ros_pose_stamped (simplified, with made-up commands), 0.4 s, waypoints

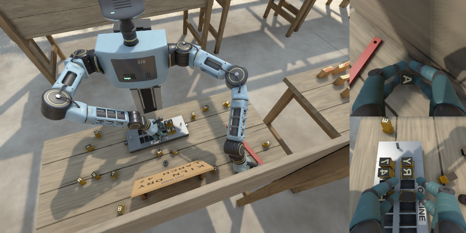R 308 92 923, -11 53 -84, 98 20 0, 34, tips 19 -25 131, 19 25 131, -19 26 131, -19 -26 131. L 591 492 908, 34 43 -84, 79 -62 0, 3, tips 19 11 128, 19 -9 128, -19 -20 131, -19 19 131. Base. Camera 780 124 1791, -54 5 -84, 11 99 -1
right_pose: {position: {x: 0.3079, y: 0.0923, z: 0.9229}, orientation: {x: -0.607, y: -0.743, z: -0.178, w: 0.221}}
right_gripper: {position: 0.0338}
right_thumb: {thumb_x: 0.0186, thumb_y: -0.0252, thumb_z: 0.1310}
right_index: {index_x: 0.0186, index_y: 0.0248, index_z: 0.1308}
right_middle: {middle_x: -0.0186, middle_y: 0.0260, middle_z: 0.1309}
right_ring: {ring_x: -0.0186, ring_y: -0.0258, ring_z: 0.1308}
left_pose: {position: {x: 0.5908, y: 0.4922, z: 0.9077}, orientation: {x: -0.862, y: -0.420, z: -0.255, w: 0.122}}
left_gripper: {position: 0.0034}
left_thumb: {thumb_x: 0.0186, thumb_y: 0.0109, thumb_z: 0.1284}
left_index: {index_x: 0.0186, index_y: -0.0088, index_z: 0.1275}
left_middle: {middle_x: -0.0186, middle_y: -0.0204, middle_z: 0.1306}
left_ring: {ring_x: -0.0186, ring_y: 0.0191, ring_z: 0.1308}
base: {forward: 0.0000, left: 0.0000, turn_left: 0.000}

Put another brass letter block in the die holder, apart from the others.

right_pose: {position: {x: 0.3109, y: 0.0862, z: 0.9829}, orientation: {x: -0.606, y: -0.743, z: -0.181, w: 0.222}}
right_gripper: {position: 0.0369}
right_thumb: {thumb_x: 0.0186, thumb_y: -0.0274, thumb_z: 0.1309}
right_index: {index_x: 0.0186, index_y: 0.0276, index_z: 0.1310}
right_middle: {middle_x: -0.0186, middle_y: 0.0270, middle_z: 0.1310}
right_ring: {ring_x: -0.0186, ring_y: -0.0277, ring_z: 0.1308}
left_pose: {position: {x: 0.5737, y: 0.4851, z: 0.9698}, orientation: {x: -0.865, y: -0.414, z: -0.256, w: 0.121}}
left_gripper: {position: 0.0000}
left_thumb: {thumb_x: 0.0186, thumb_y: 0.0086, thumb_z: 0.1279}
left_index: {index_x: 0.0186, index_y: -0.0052, index_z: 0.1260}
left_middle: {middle_x: -0.0186, middle_y: -0.0075, middle_z: 0.1262}
left_ring: {ring_x: -0.0186, ring_y: 0.0063, ring_z: 0.1263}
base: {forward: -0.0003, left: 0.0004, turn_left: 0.000}
